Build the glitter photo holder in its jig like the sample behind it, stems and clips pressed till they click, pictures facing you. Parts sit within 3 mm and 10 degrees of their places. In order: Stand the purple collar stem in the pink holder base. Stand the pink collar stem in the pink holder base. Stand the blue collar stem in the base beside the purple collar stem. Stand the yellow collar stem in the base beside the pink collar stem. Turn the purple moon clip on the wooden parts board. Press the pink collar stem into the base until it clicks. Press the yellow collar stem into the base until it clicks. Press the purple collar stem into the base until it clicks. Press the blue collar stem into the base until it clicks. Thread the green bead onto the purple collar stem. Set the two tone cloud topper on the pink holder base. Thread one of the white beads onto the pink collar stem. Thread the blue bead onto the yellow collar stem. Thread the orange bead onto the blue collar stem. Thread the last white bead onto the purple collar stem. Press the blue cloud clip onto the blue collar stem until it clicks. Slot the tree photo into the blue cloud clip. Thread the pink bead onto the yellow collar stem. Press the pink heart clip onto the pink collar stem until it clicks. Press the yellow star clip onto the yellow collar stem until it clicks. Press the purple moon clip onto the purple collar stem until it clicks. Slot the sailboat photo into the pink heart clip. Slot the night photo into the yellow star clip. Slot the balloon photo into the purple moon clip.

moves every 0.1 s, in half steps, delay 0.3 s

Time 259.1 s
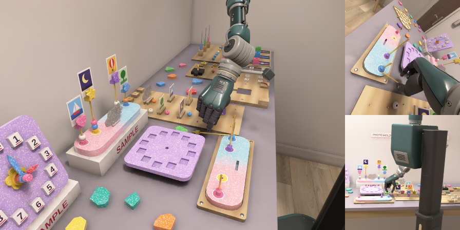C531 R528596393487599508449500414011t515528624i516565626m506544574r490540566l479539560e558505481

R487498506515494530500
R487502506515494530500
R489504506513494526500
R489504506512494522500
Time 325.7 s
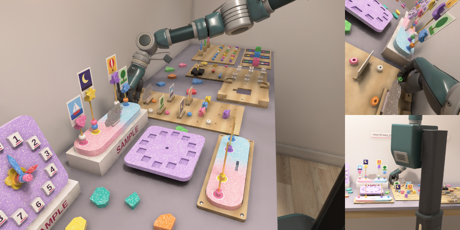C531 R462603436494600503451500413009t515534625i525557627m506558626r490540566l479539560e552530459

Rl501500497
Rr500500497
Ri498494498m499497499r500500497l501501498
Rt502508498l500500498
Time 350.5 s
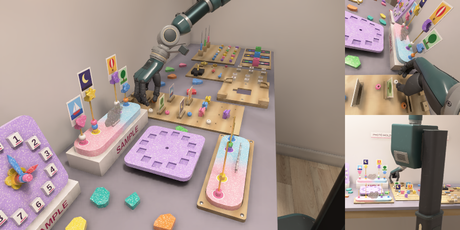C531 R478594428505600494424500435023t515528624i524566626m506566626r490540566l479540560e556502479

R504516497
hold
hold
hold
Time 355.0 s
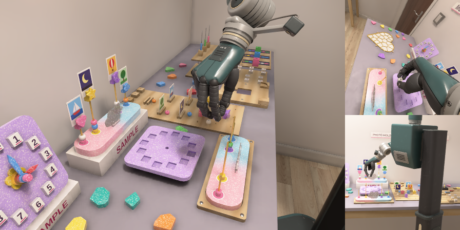C531 R522563352504600493424499435007t515535624i524555625m506558625r490543556l478541551e537492455

R502546465
R502538479
R502530489500500500500
R503524495
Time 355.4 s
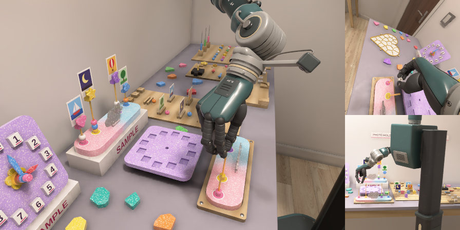C531 R523573338504600493424498435007t515535624i524555625m506558625r490543556l478541551e532501438

R502514498
hold
hold
hold
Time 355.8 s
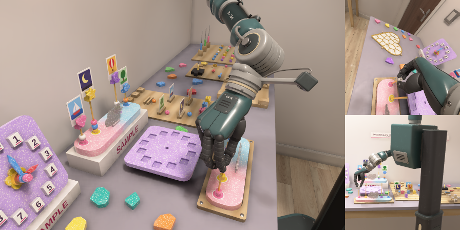C531 R524580335504600493424498435007t515535624i524555625m506558625r490543556l478541551e532506434

Rt502509497m500497499l500501499
hold
hold
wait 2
R502502500
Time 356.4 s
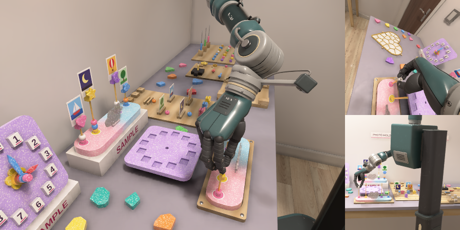C531 R523581335504600493424498435007t515535624i524556625m507558625r490543556l478542551e532507434

hold
hold
hold
R506506499
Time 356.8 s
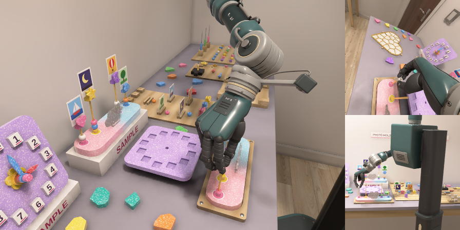C531 R523581335504600493424498435007t515535624i524556625m507558625r490543556l478542551e532507434

R508514499
R506514497
R504510497
R504506497
R504506499
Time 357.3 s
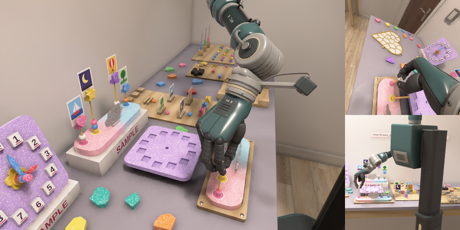C531 R524582335504600493424498435007t515535624i524556625m507558625r490543556l478542551e532508434

R502504500
R502504500e498494498
Re498494498
R502502500500500500500
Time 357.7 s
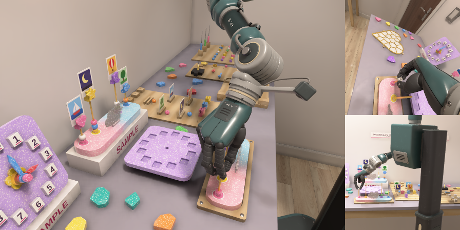C531 R524584335504600493424498435007t515535624i524556625m507558625r490543556l478542551e532509434

hold
hold
R502514500
R502530500
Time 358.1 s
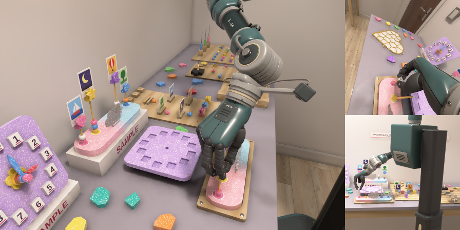C531 R524585335504600492424498435007t515535624i524556625m507558625r490543556l478542551e532509434

R504540499
R504542499t501507498
R502534500
R502522500
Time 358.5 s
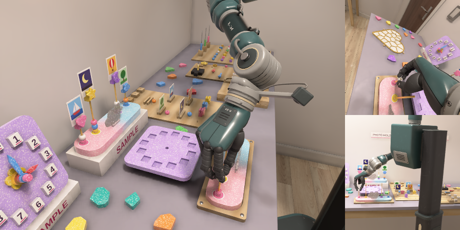C531 R524587335504600492424498435006t515536624i524556626m507558625r490543556l478542551e533511433

hold
hold
hold
Rt501503499i499497499m500498499
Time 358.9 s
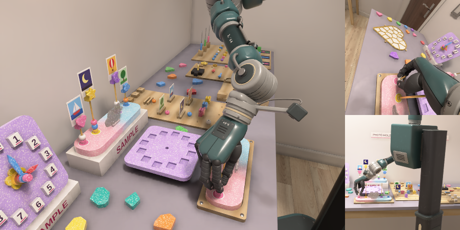C531 R524594335504600492424498435007t515536624i524556626m507558625r490543556l478542551e534516433

R504496499t500499500i500499500m500499500
R504494499i500501500m500501500
R502492500t500499500i500502500m500502500
R502490498t500498500i500502500m500503500
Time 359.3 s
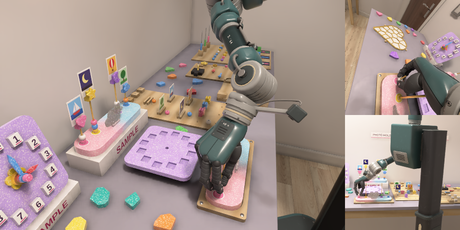C531 R524595335504600492424498435007t516535624i524557626m507558625r490543556l478542551e534516433

R502486498t500496500i500505500m500504500r500500501l500499501
R502472498t500494500i500508500m500506500r500498503l501498503e494480501
R502456500500502500500i500506500r500499503l501498505e490466504
R503436504500512500500r500498506l500499503
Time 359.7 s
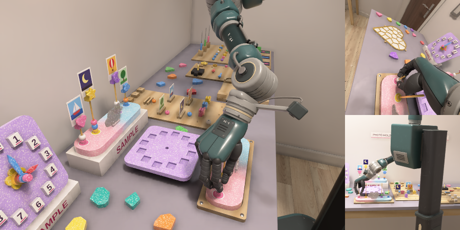C531 R524593335504600492424498435011t515533624i524559626m507561626r490543556l478542551e534515433

R502424510500524500500r500500504l501499505
R500420522500534500500r500500504l501499504
R498426535502538500500r500500502l501499504e497468515
R497440543502540500500r500500502e498470521
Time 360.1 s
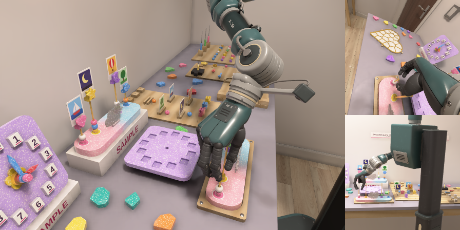C531 R524583336504600492420498440023t515528624i524566626m507566626r490541561l478540555e532510434

R496454545502540500500l500500501
R496468549502540500500r500499501
R497474551502540500500r500499501
R497482553502540500500
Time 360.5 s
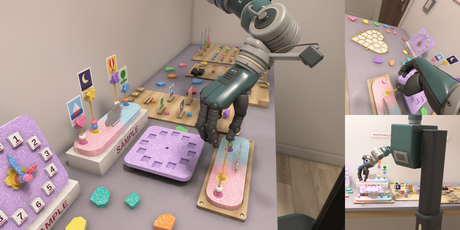C531 R523568344502600491407498464023t515528624i524566626m507566626r490541565l479539560e532504437

R497488553500538500500e506494521
R497494553500538500500e506496523
R497494553502540498500
R497498551502540498500
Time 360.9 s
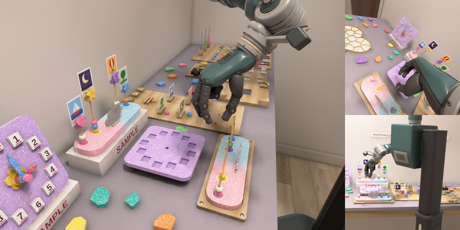C531 R522563355499600492400499492023t515528624i524566626m507566626r490540566l479539560e533503442

R497502551502540500500
R495504554502540500500
R495504554502540500500
R497508553500538500500
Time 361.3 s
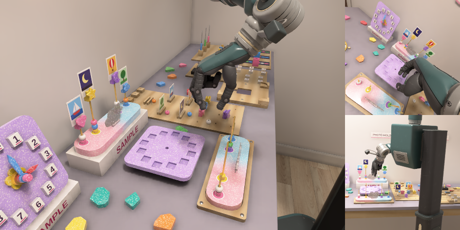C531 R520563365498600492402500518023t515528624i524566626m507566626r490540566l479539560e534503446

R497510551500538500500e510502523
R497512551502540500500e510506521
R495512552502540500500e512508520
R497516553502540500500
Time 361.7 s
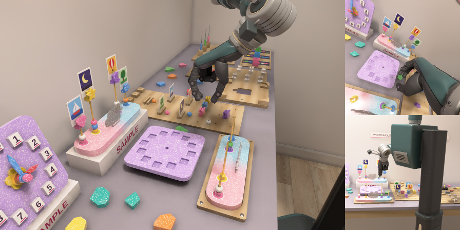C531 R519564378496600493412500548023t515528624i524566626m507566626r490540566l479539560e537506451

R497516553500540500500
R497518551500540500500
R495520552500538500500
R497522551502538500500
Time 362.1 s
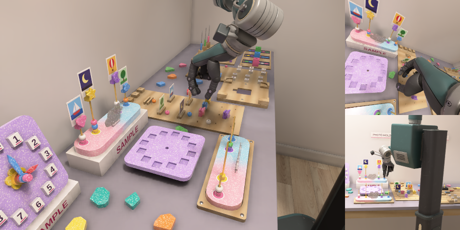C531 R517568389495600495430500571023t515528624i524566626m507566626r490540566l479539560e539507455

R497524551502540500500
R496524549500540500500e514506520
R497528551500540500500e514504520
R495530552500538500500
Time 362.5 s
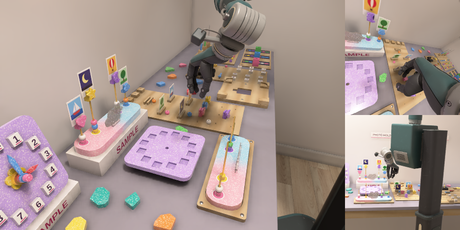C531 R516572401494600496453500588023t515528624i524566626m507566626r490540566l479539560e543510460

R496532549500538500500
R498536547500538500500
R498540545502538500500
R496540537502532500500
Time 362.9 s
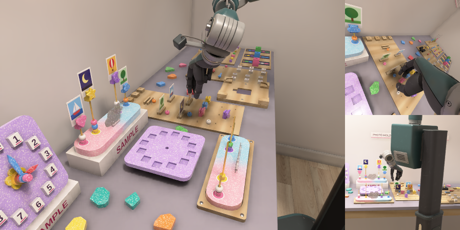C531 R514578412493600498480501598023t515528624i524566626m507566626r490540566l479539560e546512464

R499538527500526500500
R499532518500520500500
R502528512500514500500
R503522504500508500500
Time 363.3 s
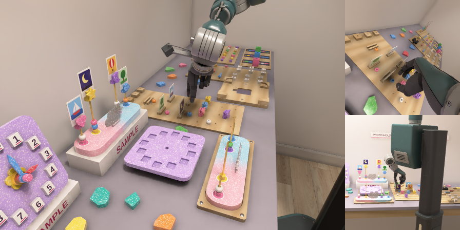C531 R513587421494600500505500600023t515528624i524566626m507566626r490540566l479539560e549516466

R502516502500506500500
hold
R502502500
hold
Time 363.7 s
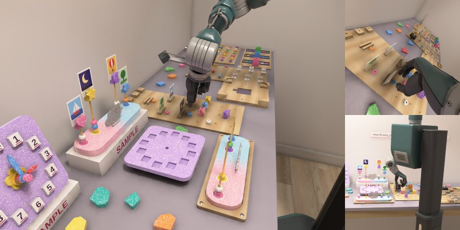C531 R513593423494600500515500599023t515528624i524566626m507566626r490540566l479539560e550518466

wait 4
R499512496500500502500
R497526494
R497538494500502502500e496512487
R497538496e496510487
